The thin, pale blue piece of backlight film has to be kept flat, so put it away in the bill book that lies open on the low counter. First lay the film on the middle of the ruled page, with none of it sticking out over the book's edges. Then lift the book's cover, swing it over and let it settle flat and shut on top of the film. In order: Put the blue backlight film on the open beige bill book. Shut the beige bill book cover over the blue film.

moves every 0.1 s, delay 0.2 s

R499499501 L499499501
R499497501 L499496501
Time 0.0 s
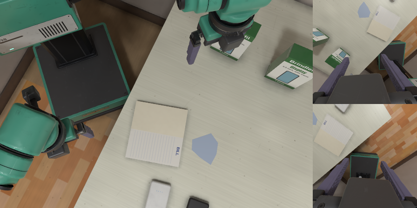C578 R453664261500600500406500465080e385618281 L531640306500600500406500465080e501604369

R499490501e501492500 L498490501e500491499
R498482501e500483500 L498482500e500482499
R498476501e501478500 L498475501e500478498
R498474500e502479501 L499473501e499478496
R499476500e502480501 L499476500e500479497
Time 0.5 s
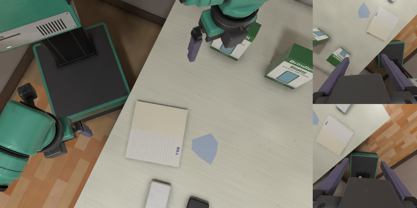C578 R453660261500600500406500465080e385614281 L531635306500600500406500465080e500600369

R499478501e501480500 L499479500e500480498
R499479501e501480500 L499480501e500480499
R499482501e500481499 L499482501e501480500
R499489500e499485498 L498487501e502483502
hold
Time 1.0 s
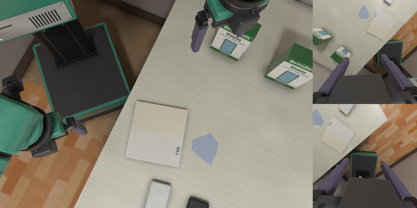C578 R453646261500600500406500465080e385603281 L532622306500600500406500465080e500588368

hold
R499499501
hold
hold
L499499502
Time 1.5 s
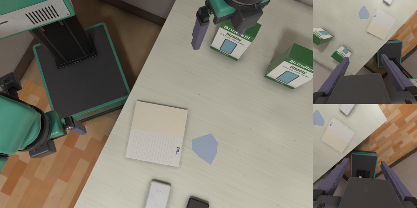C578 R453645261500600500406500465080e385599281 L532620305500600500406500465080e501584369

L504501505499497500500
L513504512498493500500
L523508520496489500500
L530515527495485501500
L534524531494482503500e518525527
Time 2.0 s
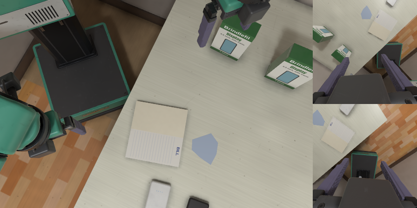C578 R453645261500600500406500465080e385599281 L536622309500600498409499459080e502585371

L533535530494481504500e521534527
L529547523495482505500e522541524
L521556511495485507500e522546518
L510562495496488507500e521550510
L498562478496492506500e521553498
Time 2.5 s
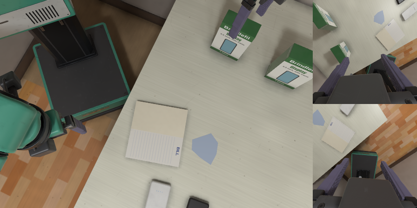C578 R454644261500600500406500465080e385599281 L553640323494599486427486433080e511601386

L485556462496496505500e518552489
L474546449496501503500e515546480
L466534441495504501500e512540471
Re501499501 L461522439494506499500e509532467
L459511442494507497500e506522466
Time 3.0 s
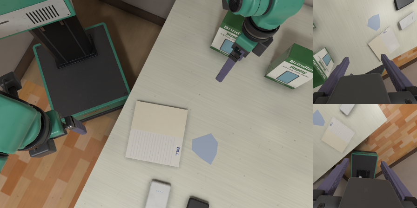C578 R454645261500600500406500465080e385599281 L549668307486597478435474428080e521627383

L461501450494507496500e503515469
R498499501 L466498461495506496500e501509475
L474497473496505497500e500505482
L485497485497503498500
L493498495
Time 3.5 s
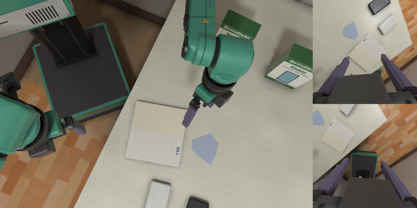C578 R453644261500600500406500465080e385598281 L528675277487595471426471440080e524639367

hold
hold
hold
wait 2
L499498501
L499498502
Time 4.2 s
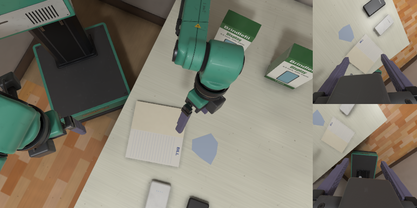C578 R453645261500600500406500465080e385598281 L525674275488594469424471442080e524639364

hold
hold
hold
L501505498500500498497
L505512495500499496487
L512524491500498494500
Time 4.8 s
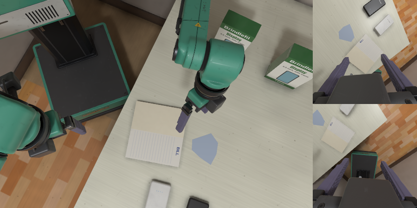C578 R453645261500600500406500465080e385598281 L525674275488594469424471441080e524639364

L517534488499497491484
L520541485499497489500
L522543484499496488489
L522544484499496487500
L521544484499496487490
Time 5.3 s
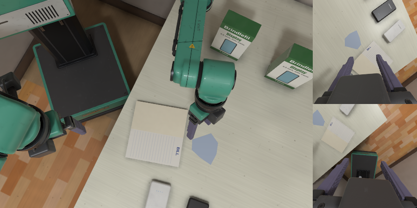C578 R453645261500600500406500465080e385598281 L533689270501595469423481439056e523644361

L521542485500496488500
L519538486499496489497
L514528489499497491500
L509517494499499494500
L504507498
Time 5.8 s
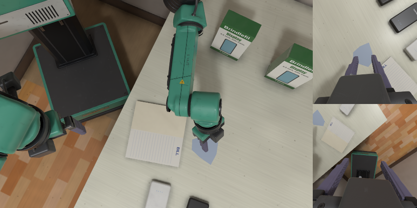C578 R453645261500600500406500465080e385598281 L544710262521593470425495434032e519654353

L500501499
L499499500500499499500
hold
hold
L499504500499499499500e500500498
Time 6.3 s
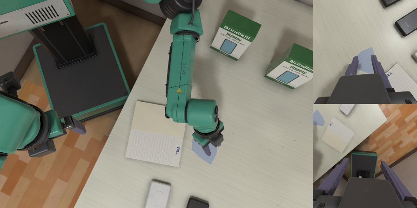C578 R453644261500600500406500465080e385598281 L547717259528591470426500432032e518656351

L500510500499498499500e499502497
L502521500498496499500e496508495
L503530499498494498500
L503534498498493497500
L502533499498494497500
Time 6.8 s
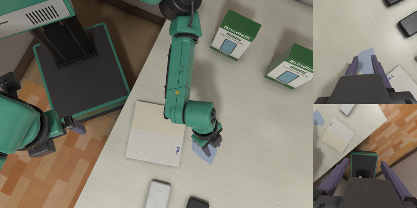C578 R453644261500600500406500465080e385598281 L548723259530590470429500430032e517658350

L501523500498497498500
L500513501
L499506500
L499503501
L499503501500499500500
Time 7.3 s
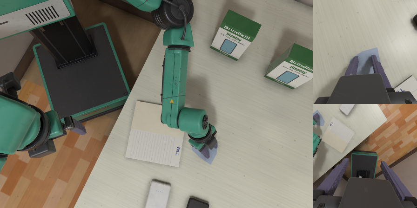C578 R453645261500600500406500465080e385598281 L549737258535589470435500424032e513664346

hold
hold
hold
L499503506
L498503512500501500500
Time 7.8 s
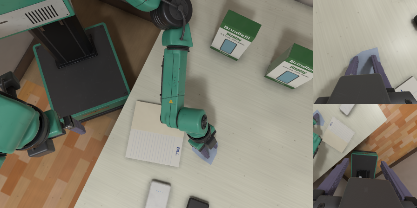C578 R453644261500600500406500465080e385598281 L549737258536588469435500424032e512664346

L498503523
L498503531500500499500
L498503536499500499500
L498503538499500499500
L497503539500500499500
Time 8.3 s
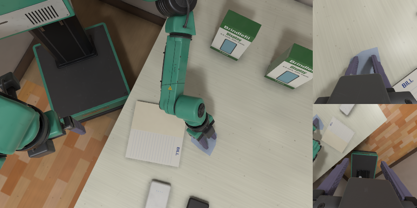C578 R453645261500600500406500465080e385598281 L549737267538587467435500424032e516663355

L497503539500500499500
L497503538
L495503538500500500500
L492503538499500499500
L487503537
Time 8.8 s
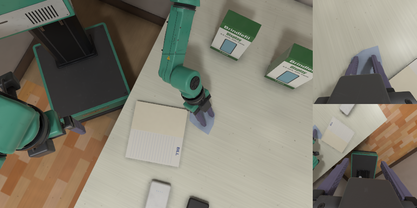C578 R453644261500600500406500465080e385598281 L548737287540585465434500425032e520654372

L480503533500500500500
L475503528500501500500
L470503523500501500500
L466503518500500500500
L464503515500500500500
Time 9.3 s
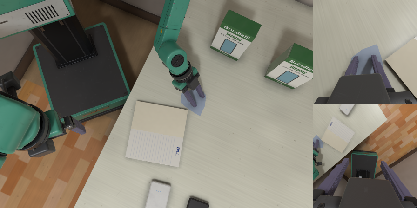C578 R453644261500600500406500465080e385598281 L539737303543582462433500426032e521642382

L463503513500500500500
L463503513500500500500
L463503512500501500500
L464503512500501500500
L463503511500500500500
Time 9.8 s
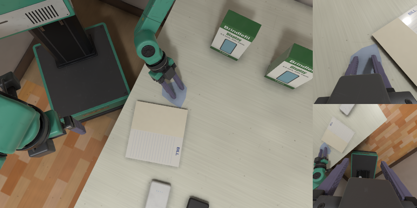C578 R453645261500600500406500465080e385598281 L521737310545580460433500426032e521642384

L463503511500500500500
L463503511500501500500e495520498
L464503512500501500500e494520497
L467503510500500500500
L475503508500500500500
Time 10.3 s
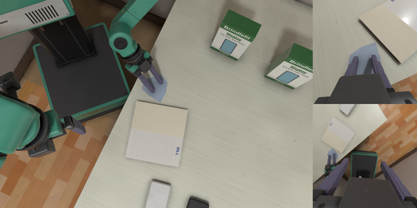C578 R453645261500600500406500465080e385599281 L502737315546578458432500427032e519651384

L483503506
L491503504
hold
hold
L496503503
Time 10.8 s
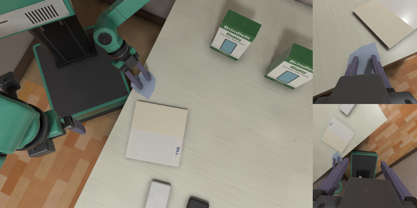C578 R453645261500600500406500465080e385598281 L493737318547577456432500427032e516658384

L494503504
L490503505
L488502506
L489497506501502498500
L492491505501504495500
L495486503501506490500
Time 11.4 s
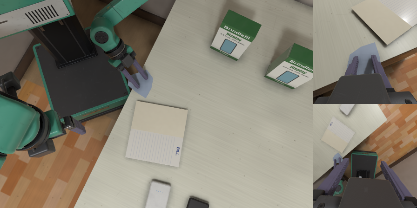C578 R453645261500600500406500465080e385598281 L490737319547577456432500427032e515660384

L497486505501508487500
L496491507502509485500
L495496509502509484497
L495498510502510484500
L495498510502510485500
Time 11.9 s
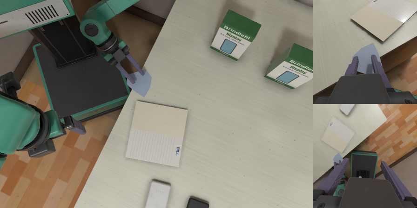C578 R453644261500600500406500465080e385598281 L488732321554570452426512434032e512664384

L494498510502510485500
L494498510502509485500
L494498510502509484500
L494498510502510484497
L495499509502510485500
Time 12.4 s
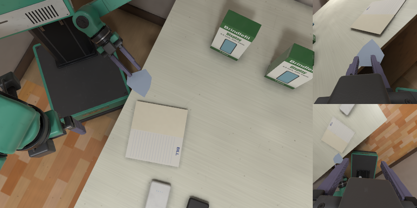C578 R453644261500600500406500465080e385598281 L485731327563553443422539451029e508670385

L496500508502510485500
L496501506502510485500
L497501504503509484500e493505506
L498502502502509484500e492504508
L499504502502510485497
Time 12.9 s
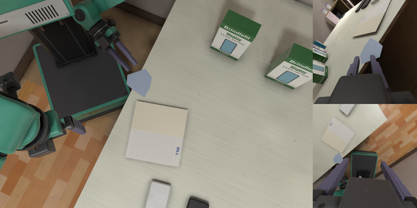C578 R453645261500600500406500465080e385598281 L483730331564538434428561465026e505673386

L500504501502510485500
L500504501502510485495
L499504501503509485500
L499504501503509484500
L499504500502510484500
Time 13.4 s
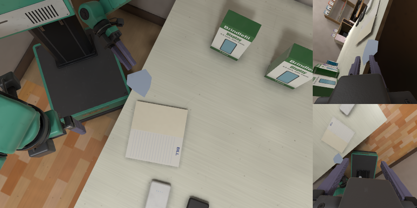C578 R453645261500600500406500465080e385598281 L482733332559521422446582481021e502675387

L499504500502510485500
L499504501502510485500
L499504501502510485497
L500504501503510485500
L500504500503509485496
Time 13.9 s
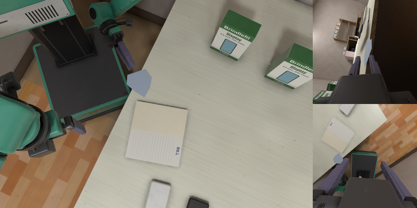C578 R453645261500600500406500465080e385598281 L482735332548508413470595493021e501677386

L500504497502509485500
L501504494502509486500
L503502489501506491500
L504500485
L504499488
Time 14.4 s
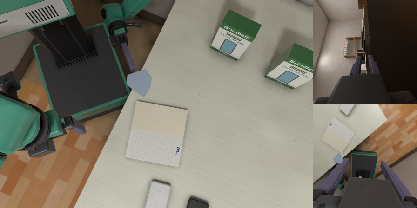C578 R453645261500600500406500465080e385598281 L483738331533501406497600500017e501677384

L503499493
L501499497
hold
hold
L497500499
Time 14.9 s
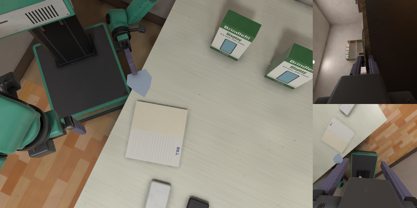C578 R453645261500600500406500465080e385598281 L484738326532500405500600500017e503677383

L496501497500500499497
hold
L499500499500500500497
hold
L499499501500500500497
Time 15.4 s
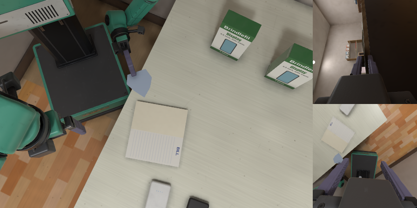C578 R453645261500600500406500465080e385598281 L484738325532500405500600500011e502677382

L499499501
L499499501500500500497
hold
L499499500
L499492500502500500500
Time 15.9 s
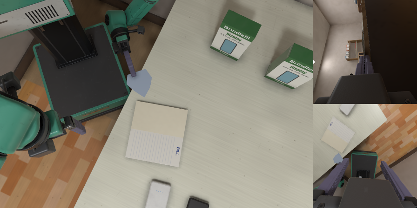C578 R453645261500600500406500465080e385598281 L484738325532500405500600500000e502677382

L499485500503500500500
L499481501503501501500
L499482500503501501500
L500488500
hold
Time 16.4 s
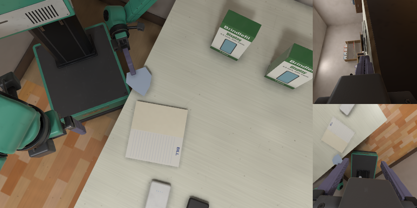C578 R453645261500600500406500465080e385598281 L484732325531505405499600505000e507673383

hold
hold
hold
L500497495500498500500
L501495488502495501500
L503492477504491503500
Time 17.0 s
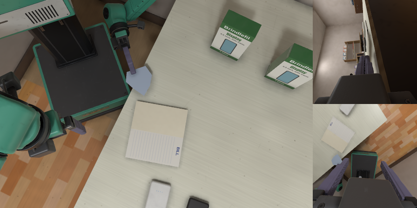C578 R453645261500600500406500465080e385598281 L484730325531506405499600505000e508670384

L505489467505488504500
L506487461505485504500
L507487458505484504500
L507489455505485505500
L507492453503486506500
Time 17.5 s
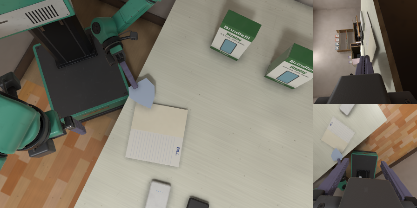C578 R453645261500600500406500465080e385598281 L486725308550515415491599512000e509671381

L507496453501487506500
L508499454499488506500e485520471
L508503454497490507500
L508506455496492506500
L507507458495492506500
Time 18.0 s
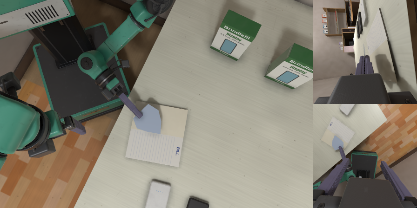C578 R453645261500600500406500465080e385598281 L491723283567524430477597511000e502681370

L507507462495493506500
L505505472496495504500
L503503483498498502500
L501501492499499502500
hold
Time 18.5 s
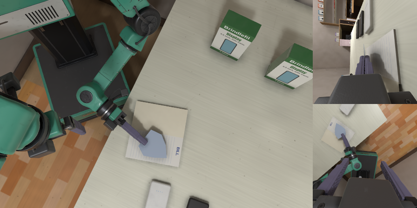C578 R453645261500600500406500465080e385598281 L494727264573525437468595500000e492687356

hold
hold
L499501501
L499503501
L500506501500501499500
L500508501
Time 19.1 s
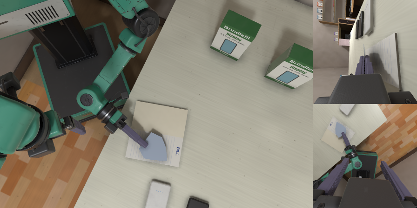C578 R453645261500600500406500465080e385598281 L495727262573526437466594499000e491687354

L500507501
L500505501500500500517
hold
hold
hold
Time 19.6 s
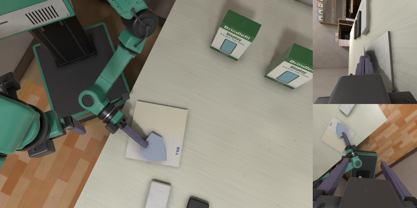C578 R453645261500600500406500465080e385598281 L495731262573525437467594500000e490688354

hold
L499499500503500501500
L499500500506501503500
L499501500510502506500
L500501501514503507500e510494501
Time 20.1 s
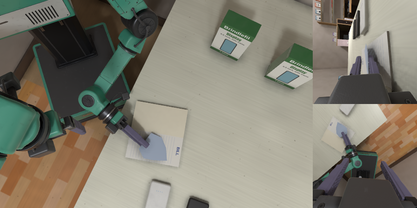C578 R453645261500600500406500465080e385598281 L495731262573528437466594503017e490688354

L499501501515503508500
L499501501515502508500
L499501500515502508500
L498501500515503507500
L496501502512502506500
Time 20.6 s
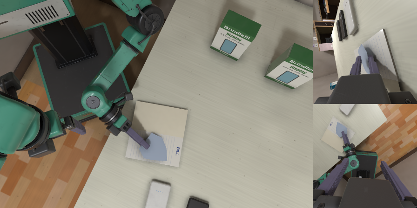C578 R453645261500600500406500465080e385598281 L495732262564553445454584528017e494686355

L493500505508501504503
L490497507504501502500
L490494507501500501507
L493492505500500500500
L496491503
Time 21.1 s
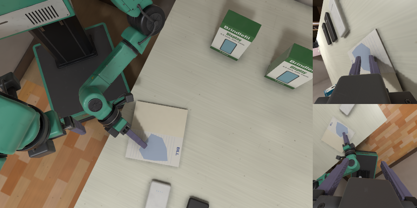C578 R453645261500600500406500465080e385598281 L492732264558567452448575542024e495685354

L498493502
hold
hold
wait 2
L500493500501501499500
L500487501502503498500
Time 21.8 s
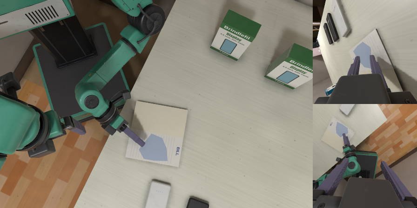C578 R453645261500600500406500465080e385598281 L490729265558567453449575542024e495685354

L503481507505507497500
L507479515507511495500e521486510
L511486524508514494500
L515496531509515493500
L517501534510515493500
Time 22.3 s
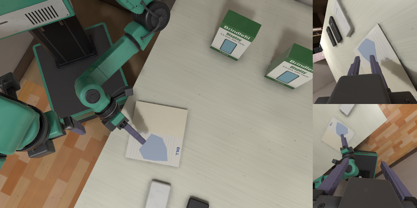C578 R453645261500600500406500465080e385598281 L492723268556567451457574552024e500682357

L517502534510515493500
L516502534510515493500
L516502534509515493500
L517503533509514493500
L515505531510514493500
